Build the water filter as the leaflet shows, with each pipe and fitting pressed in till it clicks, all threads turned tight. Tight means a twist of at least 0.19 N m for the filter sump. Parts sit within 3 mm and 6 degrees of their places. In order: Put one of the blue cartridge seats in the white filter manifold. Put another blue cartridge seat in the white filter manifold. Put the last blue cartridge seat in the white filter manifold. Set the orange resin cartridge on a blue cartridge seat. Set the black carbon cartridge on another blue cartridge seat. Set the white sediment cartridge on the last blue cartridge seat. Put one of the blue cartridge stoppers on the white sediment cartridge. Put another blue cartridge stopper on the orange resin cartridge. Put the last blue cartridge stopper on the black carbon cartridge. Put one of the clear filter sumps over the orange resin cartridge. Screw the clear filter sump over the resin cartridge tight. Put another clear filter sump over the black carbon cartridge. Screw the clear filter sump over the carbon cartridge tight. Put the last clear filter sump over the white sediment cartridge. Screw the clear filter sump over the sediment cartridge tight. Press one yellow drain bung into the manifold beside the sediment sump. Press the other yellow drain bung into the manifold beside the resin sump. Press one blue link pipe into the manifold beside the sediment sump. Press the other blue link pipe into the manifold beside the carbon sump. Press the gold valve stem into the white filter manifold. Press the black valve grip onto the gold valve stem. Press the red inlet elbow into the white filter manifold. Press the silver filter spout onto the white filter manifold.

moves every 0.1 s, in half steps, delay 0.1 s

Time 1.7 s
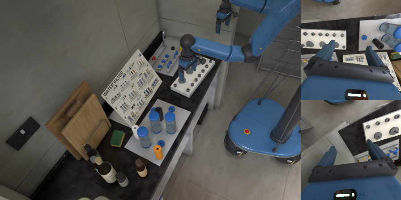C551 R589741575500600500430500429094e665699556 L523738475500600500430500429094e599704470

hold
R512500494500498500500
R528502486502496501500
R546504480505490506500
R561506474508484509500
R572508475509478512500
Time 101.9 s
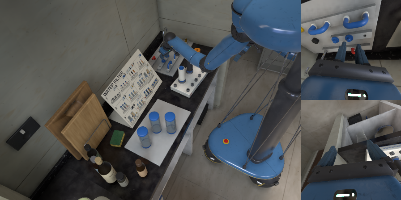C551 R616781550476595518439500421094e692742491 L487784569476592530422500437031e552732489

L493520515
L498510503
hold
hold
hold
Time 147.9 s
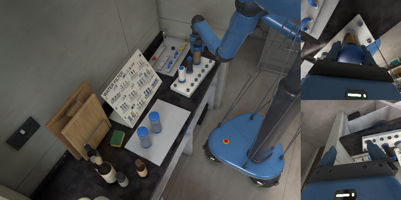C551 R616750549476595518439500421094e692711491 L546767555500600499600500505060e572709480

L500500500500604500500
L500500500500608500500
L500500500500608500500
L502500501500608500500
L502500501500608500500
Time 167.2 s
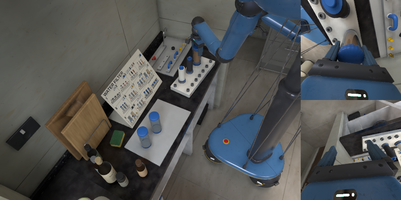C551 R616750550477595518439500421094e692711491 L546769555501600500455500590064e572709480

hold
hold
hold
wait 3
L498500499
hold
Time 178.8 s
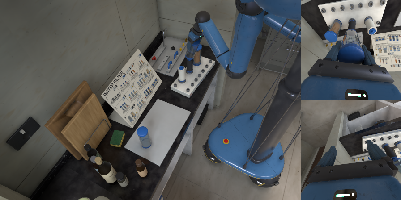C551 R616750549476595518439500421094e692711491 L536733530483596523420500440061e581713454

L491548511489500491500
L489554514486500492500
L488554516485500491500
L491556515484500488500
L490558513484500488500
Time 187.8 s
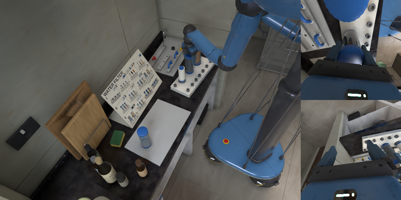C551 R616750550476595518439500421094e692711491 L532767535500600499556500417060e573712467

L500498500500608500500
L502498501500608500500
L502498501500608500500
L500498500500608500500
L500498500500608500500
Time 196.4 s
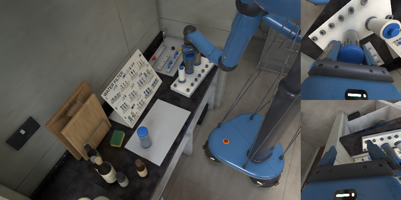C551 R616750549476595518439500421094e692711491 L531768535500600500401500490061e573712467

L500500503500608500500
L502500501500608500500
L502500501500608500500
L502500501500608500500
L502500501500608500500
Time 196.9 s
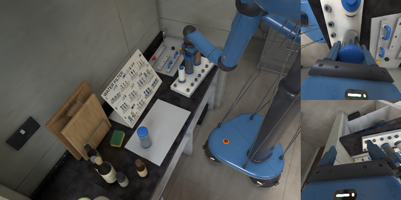C551 R616750550476595518439500421094e692711491 L531768535500600500440500580060e573712467

L502500501500608500500
L502500501500608500500
L502500501500608500500
L502500501500608500500
L502500501500600500500
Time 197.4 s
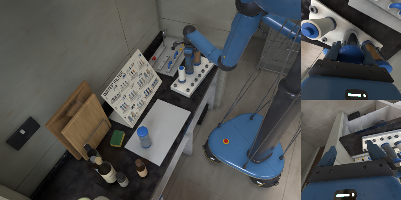C551 R616750549476595518439500421094e692711491 L531768535501600500537500593060e573712467

L502500501500562500500
L502500501500522500500
hold
hold
L503500500500500500511
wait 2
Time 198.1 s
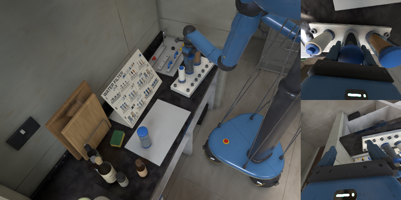C551 R616750549476595518439500421094e692711491 L531768535500600500570500572060e573712467

hold
L500500500500498500500
hold
L498498499500492500500
L500498500500454500500
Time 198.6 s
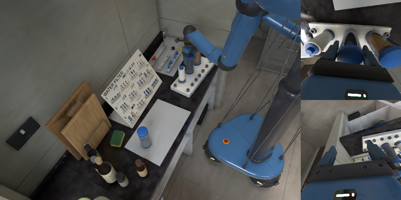C551 R616750550476595518439500421094e692711491 L532768535500600500569500572071e573712467

L500500500500414500500
L500500500500396500500
L500500500500392500500
L500500500500392500500
L501500498500392500500
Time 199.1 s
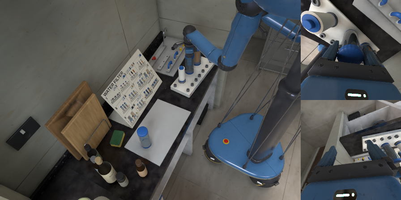C551 R616750550476595518439500421094e692711491 L532768535501600500502500600071e573712467

L500498500500392500500
L500498500500392500500
L500500500500392500500
L500500500500392500500
L500500500500392500500
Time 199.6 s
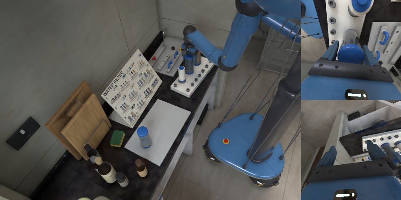C551 R616750550476595518439500421094e692711491 L532768535500600501415500553071e573712467

L500500500500394500500
L500500500500394500500
L500498500500392500500
L500498500501392498500
L500500500501392498500
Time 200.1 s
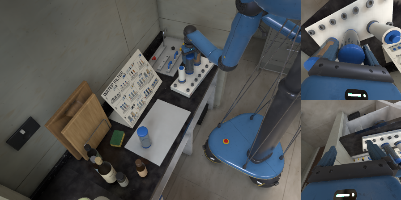C551 R616750550476595518439500421094e692711491 L532768535499600500407499464071e573712467

L501500498500392500500
L501500498500392500500
L500500500500392500500
L500500500500392500500
L500498500500392500500
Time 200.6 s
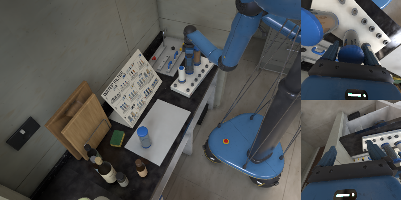C551 R616750550476595518439500421094e692711491 L532768535499600500493500400071e573712467

L500500500500392500500
L500500500500392500500
L500500500500392500500
L500498500500392500500
L500498500500392500500
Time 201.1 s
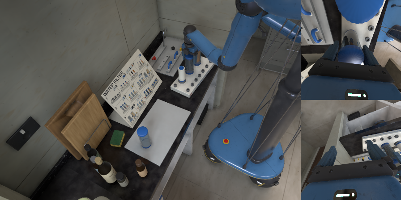C551 R616750550476595518439500421094e692711491 L532768535500600499582500443071e573712467

L500500500500392500500
L500500500500400500500
L500500500500438500500
hold
hold
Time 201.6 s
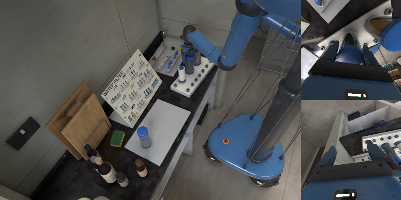C551 R616750550476595518439500421094e692711491 L532768535501600499596500527071e573712468

hold
L500498500502500501481
hold
L501500498
hold
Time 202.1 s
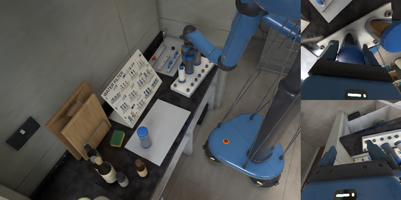C551 R616750550476595518439500421094e692711491 L532768535500600500596500528068e573712467

hold
hold
L501500498498524499500
L501500498498564499490
L500500500500592500500
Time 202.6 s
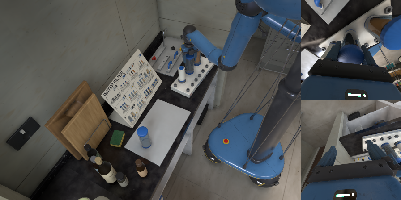C551 R616750550476595518439500421094e692711491 L531768535500600499599500514060e573712467

L500500500500600500500
L500500500500600500500
L500500500500600500500
L500500500500600500500
L500500500500600500500
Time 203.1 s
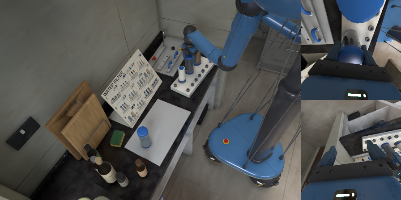C551 R616750550476595518439500421094e692711491 L532768535500600500570500428060e573712467

L500500500500600500500
L500500500500600500500
L500500500500600500500
L500500500500602500500
L500500500500602500500
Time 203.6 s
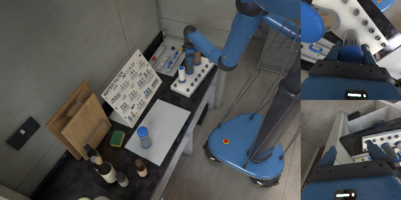C551 R616750549476595518439500421094e692711491 L532768535499600500482500402060e573712467

L499500502500600500500
L499500502500600500500
L499500502500600500500
L499500502500600500500
L500500503500602500500
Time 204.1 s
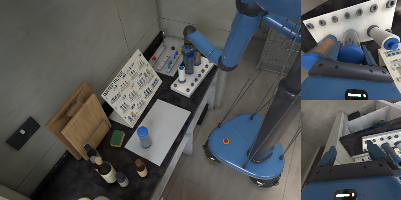C551 R616750549476595518439500421094e692711491 L532768535500600500409500458060e573712467

L500500503500600500500
L502500501500600500500
L502500501500600500500
L502500501500600500500
L502500501500586500500
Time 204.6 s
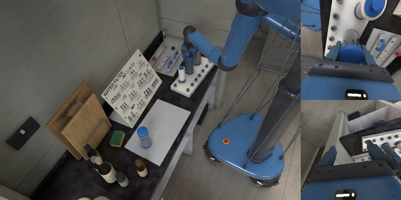C551 R616750549477595518439500421094e692711491 L531769535500600500414500550060e573712467

L502500501500562500500
L502500501500538500500
L502500501500518500500
hold
hold
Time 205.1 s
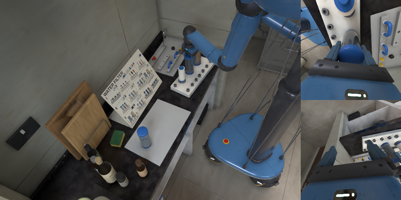C551 R616750549476595518439500421094e692711491 L531769535500600500440500580060e573712467

L502500501500502500512
hold
hold
hold
hold
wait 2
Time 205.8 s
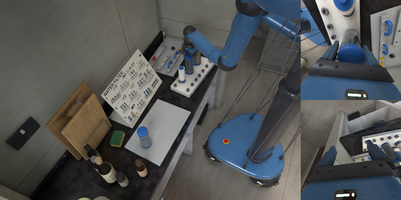C551 R616750550476595518439500421094e692711491 L532769535500600500441500581072e573712467

hold
L500488500
L500476500
L500464500
L500456500
L500448500
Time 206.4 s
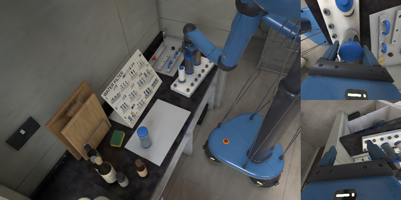C551 R616750550476595518439500421094e692711491 L532765535500600500441500581072e573712467

L498446496500498500500
L483454477500492500500
L466466456500484500500
L453480433500476500500
L445490417500470500506
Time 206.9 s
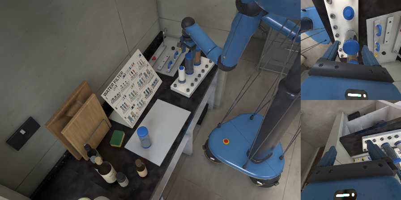C551 R616750550476595518439500421094e692711491 L528751530500600501436499577072e572712466

L443496410500470500500
L444500409498470499500
L447504408497470500500
L448506407499470502500
L447506406499468502500
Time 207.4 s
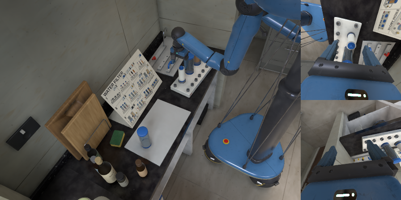C551 R616750549476595518439500421094e692711491 L514750509501600501419500558078e574713460

L447504406499468502500
L447506406499470502500
L447506406497470500500
L445506404497470500500
L447506406499470502500
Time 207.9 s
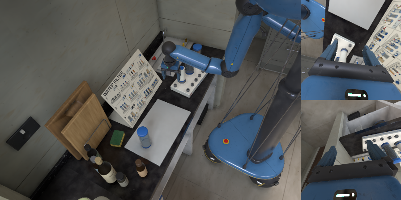C551 R616750549476595518439500421094e692711491 L498752481500600501404500529078e572713457

L447506406499470502500
L447506406497470500500
L446506403497468500500
L448506404499468502500
L447506406499470502500
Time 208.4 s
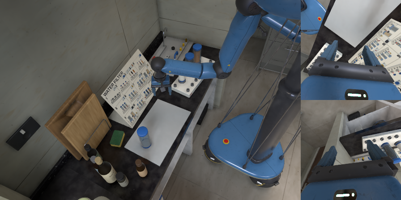C551 R616750550476595518439500421094e692711491 L485753457500600501400500504078e562711454

L447506406497470500500
L447504406498470499500
L447504406500470500500
L447506406499470502500
L448506407499470502500
